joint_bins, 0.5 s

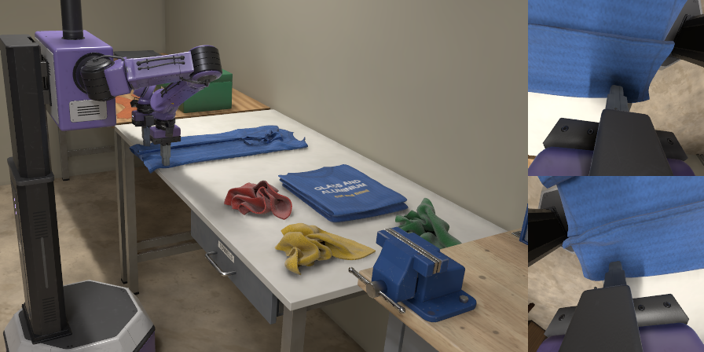R joints 104 25 53 127 -79 -68 29, 318 -65 817, 0 -1 -100, 100 0 0, 0. L joints 57 56 95 134 -86 -104 21, 321 149 816, 0 0 -100, -100 1 0, 0. Torso joints 742. Base. Camera -334 -1903 1546, 46 81 -37, 88 -48 5

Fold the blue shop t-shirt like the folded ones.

129 126 126 134 124 130 137 0 128 130 124 135 125 128 134 0 128 128 128 128
